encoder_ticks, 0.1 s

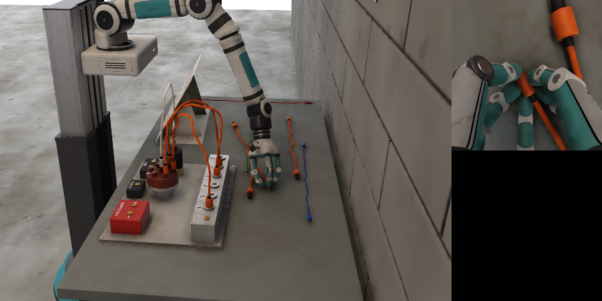R joints 15 72 83 -75 27 -51, 630 -267 9, 14 -49 -86, -24 82 -51, 24, tips 0 -23 147, 13 -4 148, 11 14 145, -12 14 145, -14 -4 147. Torso joints 867. Base. Camera 631 -1770 832, -8 90 -42, 100 10 0
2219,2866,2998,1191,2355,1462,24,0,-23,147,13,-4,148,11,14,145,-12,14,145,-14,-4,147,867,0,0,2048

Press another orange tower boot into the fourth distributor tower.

2193,2881,3008,1069,2411,1601,0,0,1,132,-19,6,120,-7,-9,125,7,-9,125,18,6,120,867,0,0,2048
